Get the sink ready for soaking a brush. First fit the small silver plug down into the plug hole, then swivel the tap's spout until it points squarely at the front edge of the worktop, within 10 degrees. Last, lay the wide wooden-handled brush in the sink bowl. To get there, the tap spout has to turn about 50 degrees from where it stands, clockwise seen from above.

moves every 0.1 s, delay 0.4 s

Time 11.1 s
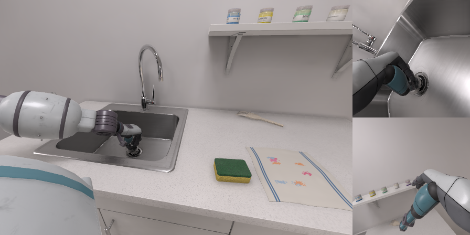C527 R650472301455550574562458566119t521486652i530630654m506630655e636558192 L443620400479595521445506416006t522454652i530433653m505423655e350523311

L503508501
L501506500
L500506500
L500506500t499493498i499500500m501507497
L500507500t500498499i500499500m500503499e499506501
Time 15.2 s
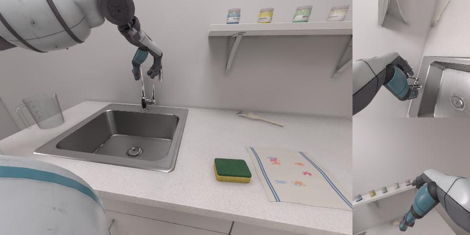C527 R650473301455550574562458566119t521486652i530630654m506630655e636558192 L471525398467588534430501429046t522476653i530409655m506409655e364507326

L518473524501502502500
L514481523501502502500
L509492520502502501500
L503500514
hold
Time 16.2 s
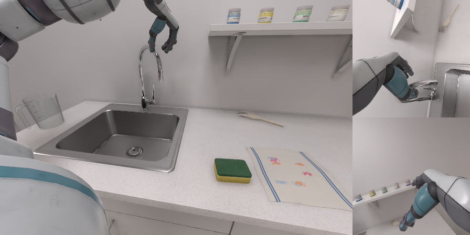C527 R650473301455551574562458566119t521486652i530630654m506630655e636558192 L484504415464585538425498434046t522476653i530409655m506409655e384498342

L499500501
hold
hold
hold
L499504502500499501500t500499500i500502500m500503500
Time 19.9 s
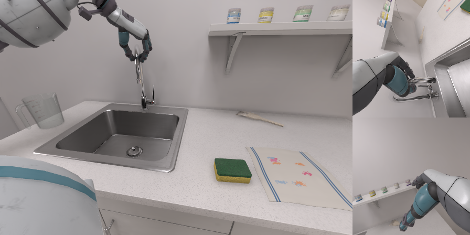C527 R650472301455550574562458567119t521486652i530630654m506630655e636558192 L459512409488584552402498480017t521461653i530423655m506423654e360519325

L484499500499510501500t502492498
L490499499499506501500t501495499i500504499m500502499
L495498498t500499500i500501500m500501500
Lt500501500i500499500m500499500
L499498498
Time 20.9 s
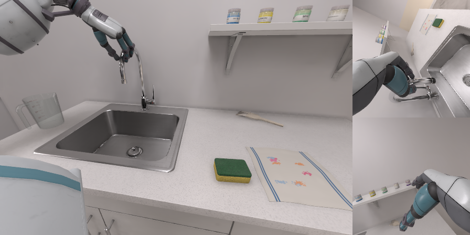C527 R650472301455550574562458566119t521486652i530630654m506630655e636558192 L445512408506585553401499513021t520463654i529422655m506421655e355528321

L499476485m500494500
L499481489
L499490494
hold
hold
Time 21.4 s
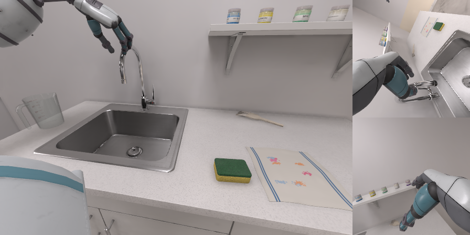C527 R650472301455550574562458566119t521486652i530630654m506630655e636558192 L444503403506585553401498513037t521470654i529414655m506413655e355526321

L501512497t500499500m500501500
L503525492t500503500i500497500m500497500
L506539488500499500500t500506500i500494500m500494500
L508548485t500510500i500491500m500490500
L514553485499498500500t501511500i500489500m500489500
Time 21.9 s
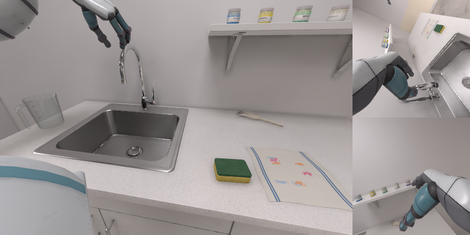C527 R650472301455550574562458566119t521486652i530630654m506630655e636558192 L444500400506585553401498513040t521472654i529412655m506412654e356525321

L519553487499498499500t501512500i500489500m500489500
L525552490498497499500t500509500i500491500m500491500
L529550492498496499500m500495500
L535547494498495499500
L539543496498495498500e505497510
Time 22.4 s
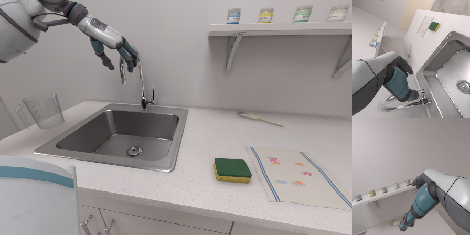C527 R650472301455550574562458567119t521486652i530630654m506630655e636558192 L449522394504585553401498510061t521483654i529401655m506401655e349531311

L544539498498494498500e510495520
L548535500497493498500e515492529
L551531502497493498500e521492537
L553527504498493498500e526496543
L555523506498492498500e532501549
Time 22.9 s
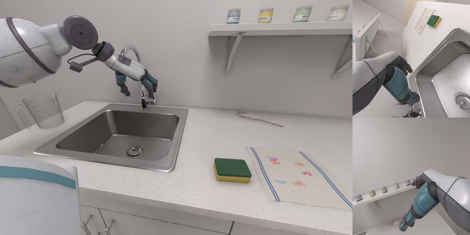C527 R650472301455550574562458566119t521486652i530630654m506630655e636558192 L466547391501586550400500502075t521490654i530394655m506394655e348531308

L556520507498491498500e538507553
L557517508498491498500e544513555
L558514509498491497500e548519554
L559511510497491497500
L559509511497491498500
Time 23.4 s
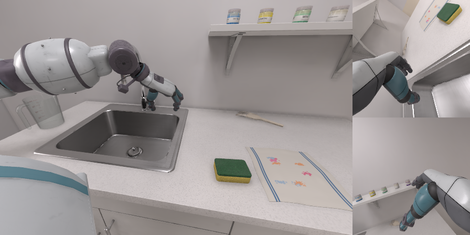C527 R650473301455550574562458566119t521486652i530630654m506630655e636558192 L492562392496589546401502488075t521490654i530394655m506394655e360528328

L559508511498490498500
L560506513498490498500
L560504514498490498500
L559503515498490498500e569526530
L559501515498489498500e570521525
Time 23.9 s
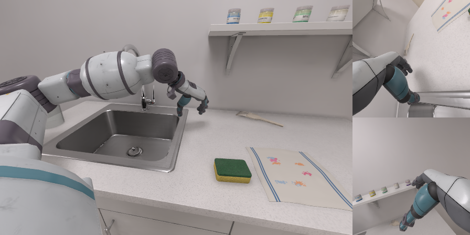C527 R650472301455551574562458566119t521486652i530630654m506630655e636558192 L521569397492592540404504472075t521490654i530394655m506394655e385538356

L558499516498489498500e571518520
L559499517497490498500e570515515
L558499519497490497500
L557499521498489497500
L556498522498489498500
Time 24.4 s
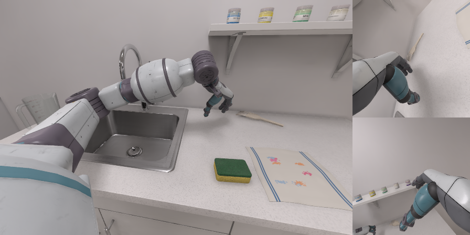C527 R650472301455551574562458566119t521486652i530630654m506630655e636557192 L551571404488594533411505454075t521490654i530394655m506394655e420552374

L556498524498489498500
L555499525498489497500e563498496
L551500526498489497500e558494494
L545501525498490498500
L533506521498492498500
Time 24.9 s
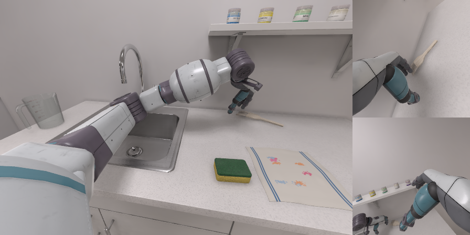C527 R650472301455550574562458566119t521486652i530630654m506630655e636558192 L580571414486596525421504438075t521490654i530394655m506394655e456558379

L522509515499495498500
L510507509500497499500
L503503504
hold
L500501500
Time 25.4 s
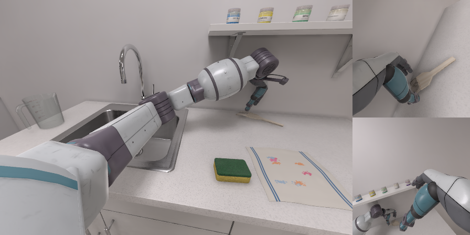C527 R650472301455550574562458566119t521486652i530630654m506630655e635558192 L601572425485597517433503426075t521490654i530394655m506394655e484556376

hold
hold
L503508499500501500500t500498500i500502500m500502500
L505516498501502499500t501496500m500501500
L505524498501502500500t500499500i501500500m500501500
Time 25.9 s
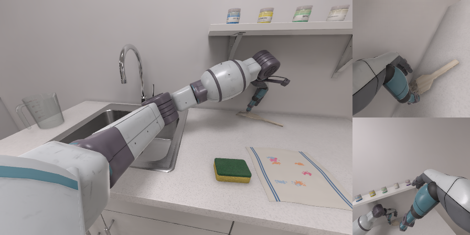C527 R650472301455550574562458566119t521486652i530630654m506630655e636558192 L603573427486597517434504425075t521490654i530394655m506394655e487557375

L503525499500501500500t500499500i500501500m500501500
L502523499t500495500i500504500m500503500
L500518499t500500499i500501500m500501500
L500513500t500496500i500502500m500502500e496503500
L500511500t501503500i500498500m500499500
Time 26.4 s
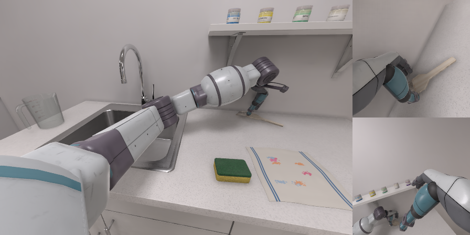C527 R650472301455550574562458566119t521486652i530630654m506630655e636558192 L605580426486597518433504426072t521488654i530395655m506395655e487560375

L500511501t501500501i500501500m500502500
Lt502497500i500505500m500505500
Lt502493500i500509500m500509500
Lt502496500i500511500m500511500
Li500505500m500505500
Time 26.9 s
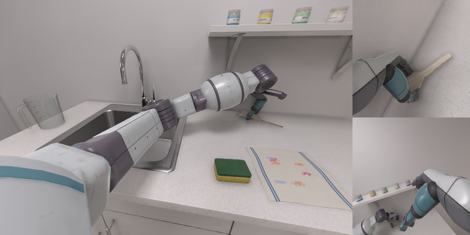C527 R650472301455550574562458566119t521486652i530630654m506630655e636558193 L606586426486597518432504426066t519484653i530397655m506397655e487563375

Lt502500501i500506500m500500499
Lt502496500i500502499m500501499
Lt503490500i500506499m500504499
Lt503484498i500509498m500506499
hold
L500509503t503483498i500509498m500506499
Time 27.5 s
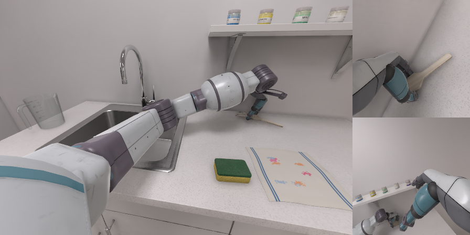C527 R650472301455550574562458566119t521486652i530630654m506630655e636558193 L606586426486597517433503426058t519483653i530405655m506406655e487563375

L500503503i500509499
L499495501501501499500
L494483496501502499500
L487472487501503499500
L475468478501504499500
L464472472500505500500i500512498m500502500e462494508
L456479471500507500500e453492509
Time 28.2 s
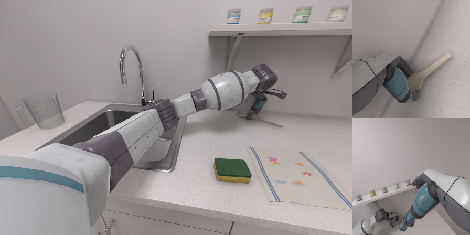C527 R650473301455550574562458566119t521486652i530630654m506630655e636558192 L605586426486597517432503427055t520482653i530407654m506407654e486563375

L452484472499507501500
L448488474499507501500
L447489475499507501500
L445491478499507501500
L445493480498507501500e440491496
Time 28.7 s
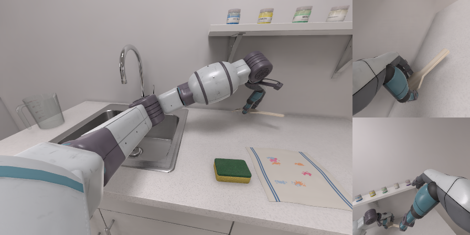C527 R650472301455550574562458566119t521486652i530630654m506630655e636558192 L592572415489597520426506433052t520481653i530406655m506410654e471559378

L444495482498507501500e438487493
L443495483498507501500e435485489
L443497484499508501500e434484485
L443497486499507500500e430479479
L442500487498507500500t500484498
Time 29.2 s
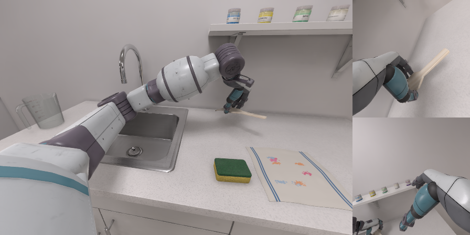C527 R650472301455550574562458567119t521486652i530630654m506630655e636558192 L565567402491597522418506443052t520481653i530406655m506410654e442557378

L441499489498508500500
L441502490499508501500
L441502492499508501500
L442505494498508501500e437466450
L441508495498508500500e443470446
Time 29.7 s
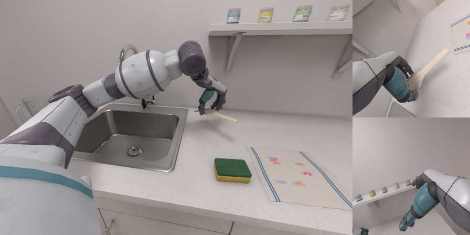C527 R650472301455550574562458566119t521486652i530630654m506630655e636558192 L536565394494597523411506454052t520481653i530406655m506410654e406548368

L442511497499508500500e448474444
L442514499499508500500t503485498m501503499e453481444
L444520500499508500500e462487448
L448526502499508500500e469494454
L454535504499508500500e477498463
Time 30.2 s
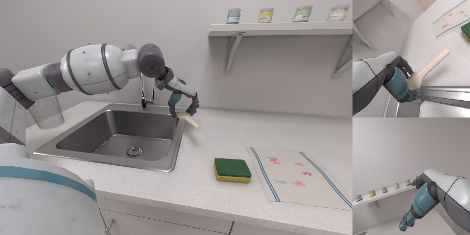C527 R650473301455550574562458567119t521486652i530630654m506630655e636558192 L506567389497597523405504468052t518481653i530406655m506410654e373531345

L461542505499508500500e484503473
L470549505499507501500e488508483
L479553505500505501500
L487555504500504501500
L492555503
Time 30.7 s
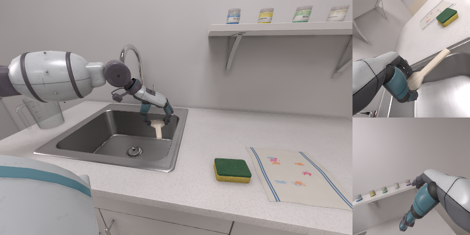C527 R650472301455550574562458567119t521486652i530630654m506630655e636558192 L479579389501597523402505482052t519481653i531406655m506410654e354525319

L496549502500502500500e504506509
L498542501e504507509
L499532500e504505508
L500523500e504502507
L501511500
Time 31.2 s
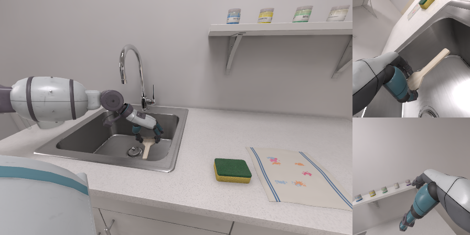C527 R650473301455550574562458567119t521486652i530630654m506630655e636558192 L468606391502597523401504491052t519481653i531406655m506410654e352528316

hold
hold
hold
hold
hold
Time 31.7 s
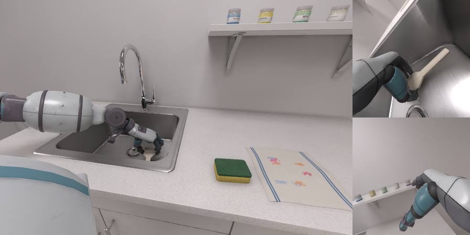C527 R650473301455550574562458566119t521486652i530630654m506630655e636558192 L468622391503597523400504492052t519481653i531406655m506410654e354530319

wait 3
L500508500
L500516500t502489499i499509499m500502499
L500518500t501496500i500503500m500501500
L500513500t500501500i500499500m500499500
L500507499
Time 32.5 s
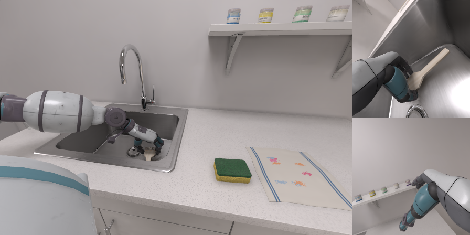C527 R650473301455550574562458566119t521486652i530630654m506630655e636558192 L468622391503597523400504492052t519481653i531406655m506410654e354530319

Lt500502500i500497500m500498501
L500503501i500498500
Lt500504500i500496500m500497500
Lt500508500i500493500m500491500
L500500500t501513500i500491500m500488500
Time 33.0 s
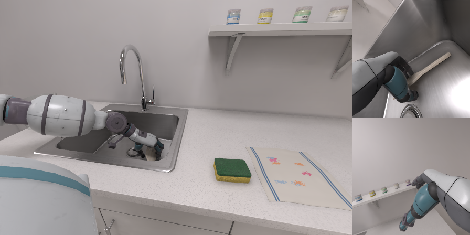C527 R650473301455550574562458566119t521486652i530630654m506630655e636558192 L468628391503597523400505492054t520481653i531405655m506409654e355531322

L500495501t502512500
L500487500t502510500i499496500
L500475500t501501500m500498500e495500491
L500466499t500496500e493500488
L499457499t500494500e492498486
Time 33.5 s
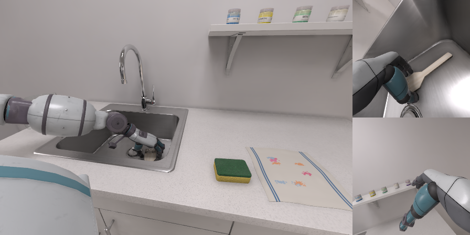C527 R650473301455550574562458566119t521486652i530630654m506630655e636558192 L468628391502597523400504492072t520490653i531397655m506398654e355530322

L498451498e493495486
L499448497e492497486
L499447497
L499447497500500499500
L498448497
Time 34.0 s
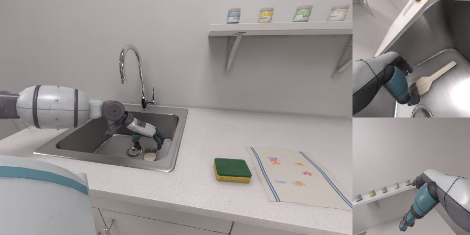C527 R650472301455550574562458566119t521486652i530630654m506630655e636558192 L468611391503597523400504492076t521491653i530395655m506395654e352530317

L498452497
L499457498500500500500e499500498
L499468499
L499478499
L500489500
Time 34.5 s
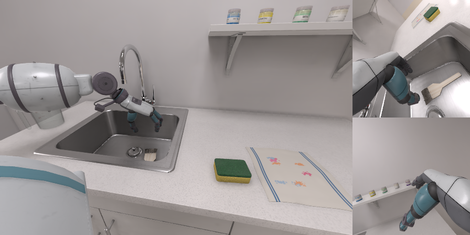C527 R650473301455550574562458567119t521486652i530630654m506630655e636558192 L467584389504597523400506492075t521490653i530395655m506395654e349528310

L500496500
hold
hold
hold
hold
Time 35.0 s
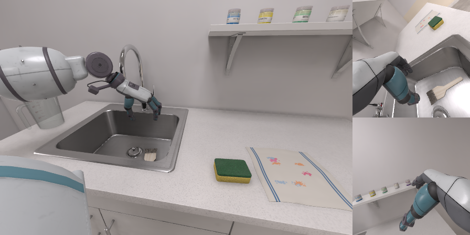C527 R650473301455550574562458566119t521486652i530630654m506630655e636558192 L467571389504597523400506492075t521490653i530395655m506395654e349527310

hold
hold
hold
hold
hold
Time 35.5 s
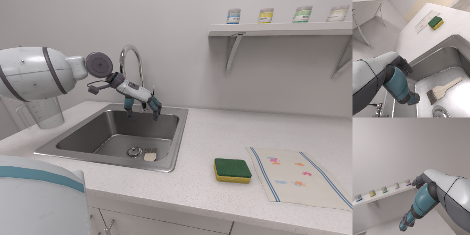C527 R650473301455550574562458566119t521486652i530630654m506630655e636558192 L467571389504597523400506492075t521490653i530395655m506395654e349527310

hold
hold
hold
hold
hold
